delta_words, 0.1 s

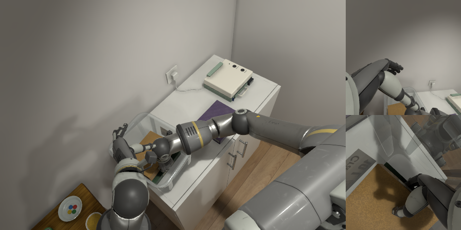R -178 928 428, -58 69 44, 55 73 -40, 45, tips 13 9 105, 18 68 105, 4 66 105, -11 66 102, -22 71 91. L -164 534 315, 31 60 73, 82 22 -53, 81, tips 13 10 103, 18 -89 104, 3 -89 105, -11 -90 102, -24 -88 86. Camera 1798, -11 81 58, 99 13 0

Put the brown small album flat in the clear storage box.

R right 3 up 5 near 2 tipnear 1 open 18t499490500i500510500m500511500r500512500l499509498 L right 1 up 1 tipaway 0
